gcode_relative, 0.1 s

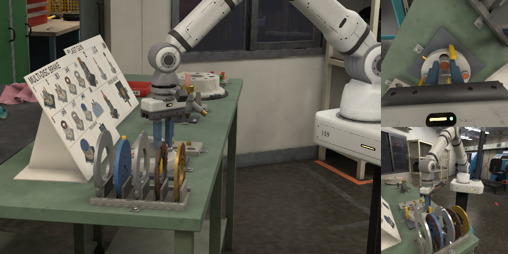R 645 -154 84, 0 -1 -100, 100 6 0, 22. Base. Camera 1468 1197 545, -54 -80 -25, -83 55 2

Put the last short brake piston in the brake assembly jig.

G91 G1 X-0.2 Y-0.3 Z-1.5 A0.0 B0.0 C0.0 S0.0
